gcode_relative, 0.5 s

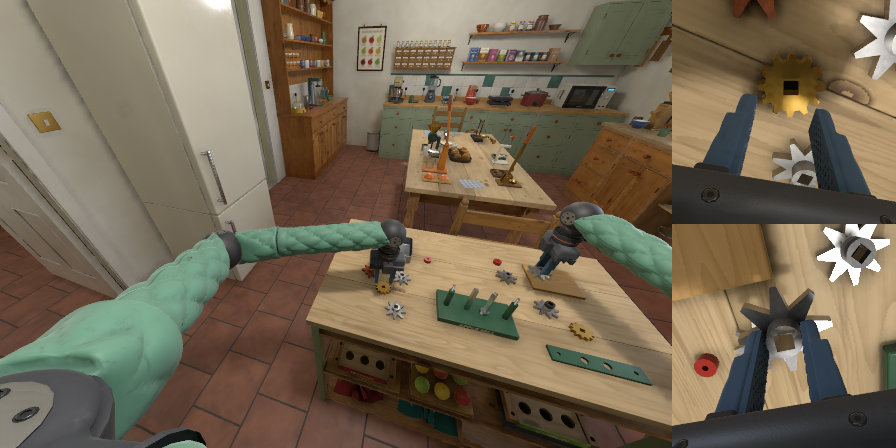R 882 -479 919, 0 -1 -100, -100 -2 0, 25. L 719 32 860, 0 0 -100, 19 -98 0, 40. Base. Camera 149 24 1499, 77 25 -58, 31 -95 -1

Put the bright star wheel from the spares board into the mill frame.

T1 G91 G1 X-69.5 Y95.1 Z33.7 A0.0 B0.0 C0.0 S0.4
T2 G91 G1 X-66.0 Y-50.0 Z1.1
